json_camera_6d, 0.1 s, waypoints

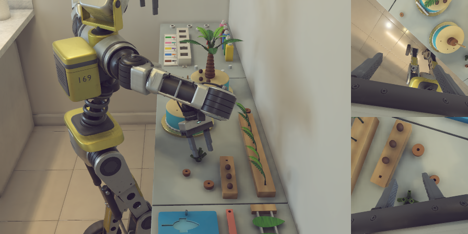R 97 119 1511, 26 95 14, -83 30 -47, 53. L -111 -452 1765, 1 84 54, 48 46 -74, 110. Base. Camera 1001, -1 -84 -54
{"right": {"position": [0.097, 0.119, 1.511], "rotation": [0.486, -0.006, -0.874, -0.834, 0.297, -0.465], "gripper": 0.053}, "left": {"position": [-0.111, -0.452, 1.765], "rotation": [0.875, -0.269, 0.403, 0.484, 0.464, -0.742], "gripper": 0.110}, "base": [0.000, 0.000, 0.000]}

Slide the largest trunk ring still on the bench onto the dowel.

{"right": {"position": [0.114, 0.176, 1.462], "rotation": [0.332, 0.033, -0.943, -0.924, 0.212, -0.318], "gripper": 0.053}, "left": {"position": [-0.111, -0.452, 1.765], "rotation": [0.875, -0.269, 0.403, 0.484, 0.465, -0.741], "gripper": 0.110}, "base": [0.000, 0.000, 0.000]}
